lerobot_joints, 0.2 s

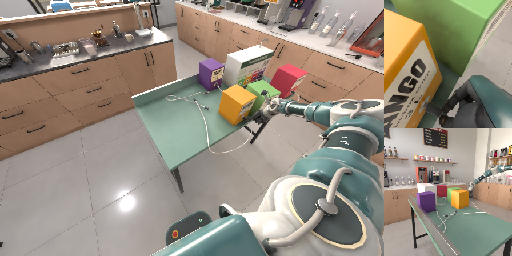R joints 74 78 -114 62 -58 32 -127, 471 -586 53, 26 58 -77, 29 -81 -51, 0, tips 15 39 124, 17 56 126, 7 44 67, -10 41 59, -21 40 53. Torso joints 832. Base. Camera 121 -38 686, 56 -24 -80, -40 -92 0
{"j1.pos": 73.7, "j2.pos": 78.4, "j3.pos": -114.5, "j4.pos": 61.5, "j5.pos": -57.7, "j6.pos": 32.4, "j7.pos": -127.4, "grip.pos": 0, "thumb_x.pos": 15.0, "thumb_y.pos": 39.1, "thumb_z.pos": 124.4, "index_x.pos": 16.8, "index_y.pos": 56.3, "index_z.pos": 126.0, "middle_x.pos": 6.7, "middle_y.pos": 44.0, "middle_z.pos": 66.6, "ring_x.pos": -10.0, "ring_y.pos": 41.1, "ring_z.pos": 58.8, "little_x.pos": -21.4, "little_y.pos": 40.0, "little_z.pos": 53.3, "t1.pos": 832.1, "forward.pos": 0.0, "left.pos": 0.0, "turn_left.pos": 0.0}

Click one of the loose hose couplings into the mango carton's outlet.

{"j1.pos": 73.6, "j2.pos": 78.4, "j3.pos": -114.4, "j4.pos": 61.6, "j5.pos": -57.3, "j6.pos": 32.3, "j7.pos": -127.9, "grip.pos": 0, "thumb_x.pos": 20.0, "thumb_y.pos": 74.1, "thumb_z.pos": 106.4, "index_x.pos": 23.8, "index_y.pos": 21.3, "index_z.pos": 106.0, "middle_x.pos": 6.7, "middle_y.pos": 44.0, "middle_z.pos": 63.6, "ring_x.pos": -10.0, "ring_y.pos": 41.6, "ring_z.pos": 56.7, "little_x.pos": -21.3, "little_y.pos": 40.8, "little_z.pos": 52.0, "t1.pos": 832.1, "forward.pos": -0.1, "left.pos": 0.0, "turn_left.pos": 0.0}
